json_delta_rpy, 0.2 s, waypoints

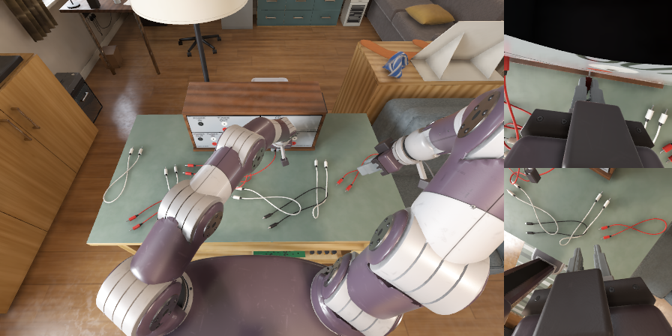R 413 -339 232, 28 25 -93, 64 -77 -1, 24. L 635 -99 53, 42 1 -91, 1 -100 -1, 11. Base. Head 0 55. Camera 41 -3 783, 56 0 -83, 0 -100 0

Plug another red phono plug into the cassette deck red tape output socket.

{"right": {"position": {"x": -0.1, "y": 0.1, "z": 0.1}}, "left": {"position": {"x": 6.9, "y": 0.0, "z": 0.7}, "rotation": {"roll": 0.0, "pitch": -0.3, "yaw": -0.1}, "grip": 0.01}}
